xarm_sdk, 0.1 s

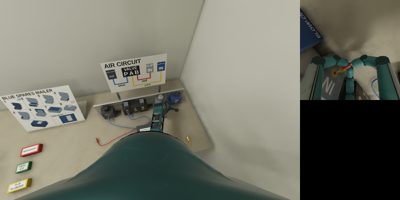R 524 -105 829, 19 4 -98, -67 74 -10, 12, tips 0 -14 136, 12 7 133, -12 7 136. Base. Camera 99 0 1673, 53 0 -85, -1 -100 0
arm.set_servo_cartesian([524.0, -104.9, 829.2, -174.2, 9.8, -136.9])
arm.set_gripper_position(66)
arm.move_thumb(0.0, -14.0, 136.1)
arm.move_index(12.5, 7.2, 132.7)
arm.move_middle(-11.9, 6.9, 136.3)
base.move(0.0, 0.0, 0.0)

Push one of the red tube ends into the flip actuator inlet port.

arm.set_servo_cartesian([531.4, -103.9, 828.3, -174.8, 9.8, -137.0])
arm.set_gripper_position(0)
arm.move_thumb(0.0, -8.3, 132.3)
arm.move_index(11.8, 6.9, 132.3)
arm.move_middle(-4.1, 2.0, 131.2)
base.move(0.1, 0.0, 0.0)
